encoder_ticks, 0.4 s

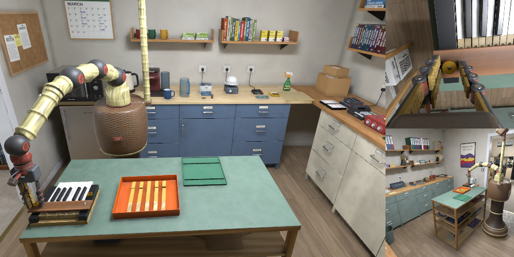R joints 17 66 13 41 0 60 165, 811 -243 94, 0 1 -100, 5 100 0, 32. Torso joints 403. Base. Camera 1715 334 853, -90 10 -42, 10 99 2
2247,2798,2194,2516,2052,2731,3925,32,403,0,0,2048

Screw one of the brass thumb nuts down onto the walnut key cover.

2246,2803,2190,2512,2048,2736,3371,32,403,0,0,2048
